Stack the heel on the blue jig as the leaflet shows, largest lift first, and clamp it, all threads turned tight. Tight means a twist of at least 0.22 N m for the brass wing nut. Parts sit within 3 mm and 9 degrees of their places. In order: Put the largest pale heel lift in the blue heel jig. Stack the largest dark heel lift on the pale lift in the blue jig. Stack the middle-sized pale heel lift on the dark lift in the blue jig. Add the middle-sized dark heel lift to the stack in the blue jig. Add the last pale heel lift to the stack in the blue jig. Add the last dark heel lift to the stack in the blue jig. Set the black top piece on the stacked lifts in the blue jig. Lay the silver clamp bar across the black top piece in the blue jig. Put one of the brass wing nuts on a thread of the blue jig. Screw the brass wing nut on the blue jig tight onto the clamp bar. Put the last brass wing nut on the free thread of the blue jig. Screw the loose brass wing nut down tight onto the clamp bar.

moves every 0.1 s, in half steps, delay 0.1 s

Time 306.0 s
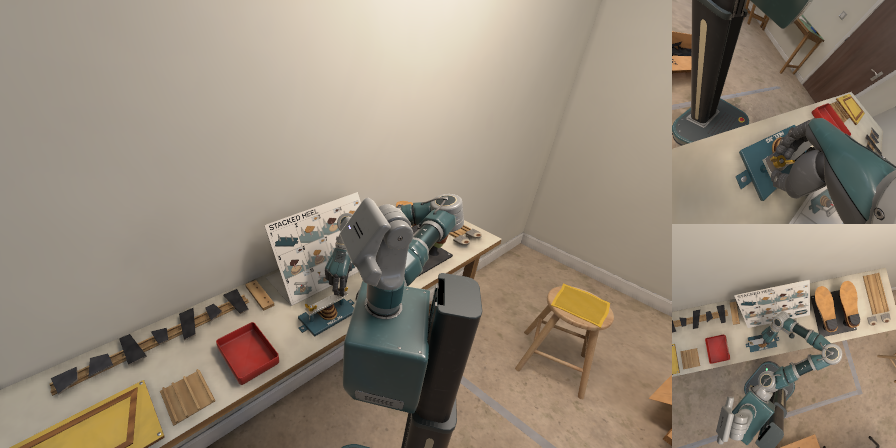C532 R505712486500600499466499406024t515527624i524567626m506567625r490540564l478539558e586643496

R497466492
R494470484
R491480473
R491492472
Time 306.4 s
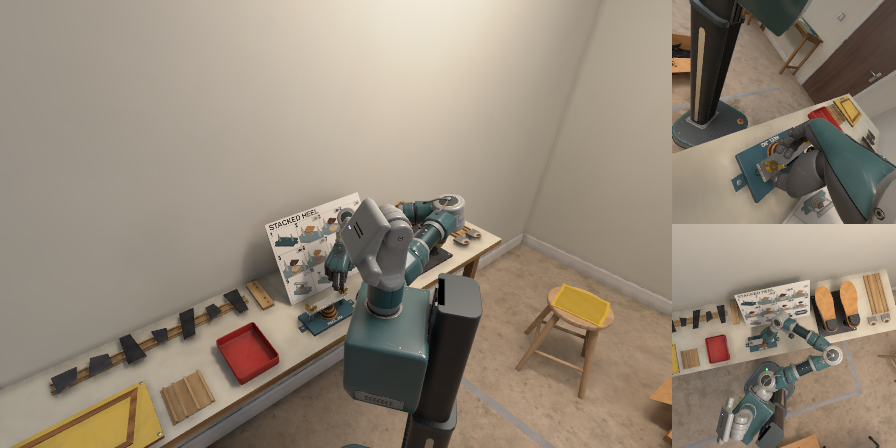C532 R504706484500600500466500406024t515527624i524567626m506567625r490540566l479539560e587643495

R493498481
hold
hold
hold
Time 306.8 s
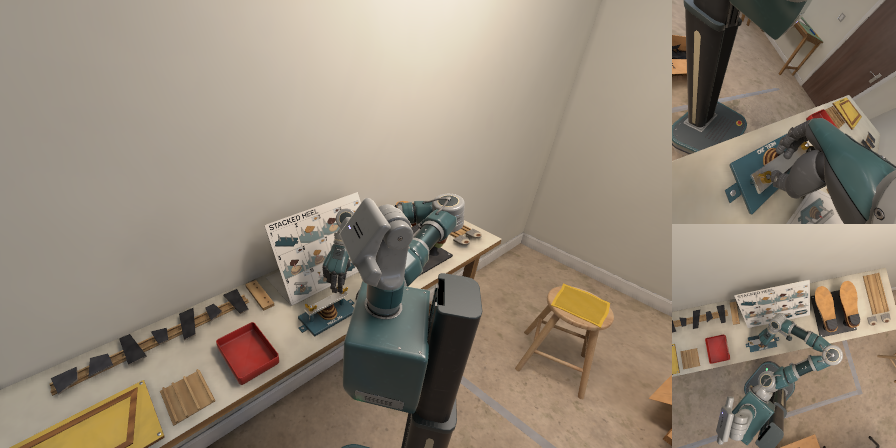C532 R503705481500600500466500406024t515527624i524567626m506567625r490540566l479539560e586643495

hold
hold
R498498499
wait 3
Rt504502500i500504501m500501501
Rt527513497i502522501m500514504r500499505l500500501
Rt546532485i503550492m500540504r499509534l500500514
Rt546550469i502562479m499568489r494551553l492521540
